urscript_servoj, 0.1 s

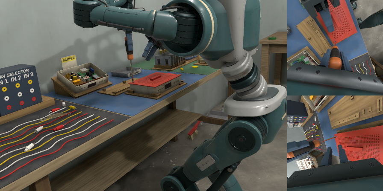R joints 96 46 -97 125 -90 43 -97, 389 -10 148, 16 67 -73, 1 -74 -67, 21. L joints 104 28 -85 103 -75 98 -57, 412 72 204, -1 -1 -100, -73 68 0, 29. Torso joints 291. Base. Camera -394 969 376, 61 -73 -31, -78 -62 -8
servoj([1.6829, 0.8007, -1.6871, 2.1822, -1.5642, 0.7451, -1.6944]) # right
rq_move(206) # right
servoj([1.8070, 0.4885, -1.4918, 1.7925, -1.3120, 1.7020, -0.9865]) # left
rq_move(188) # left
set_torso([0.291])
set_base([0.000, 0.000, 0.0000])

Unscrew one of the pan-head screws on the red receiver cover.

servoj([1.6859, 0.8001, -1.6842, 2.1805, -1.5573, 0.7482, -1.6966]) # right
servoj([1.8512, 0.4904, -1.5492, 1.7933, -1.2869, 1.6545, -0.4834]) # left
rq_move(255) # left
set_torso([0.289])
